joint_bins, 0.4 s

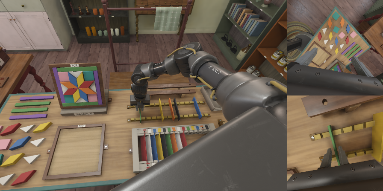R joints 70 23 -112 71 -55 -8 -18, 551 -206 53, 0 0 -100, -39 -92 0, 22. L joints 117 32 -135 50 -82 36 -161, 640 516 432, -2 -1 -100, 99 12 -2, 110. Torso joints 912. Camera 141 5 804, 52 -30 -80, -46 -89 3

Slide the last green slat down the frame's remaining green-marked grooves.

126 127 128 126 129 128 127 51 128 129 129 129 128 127 129 255 128
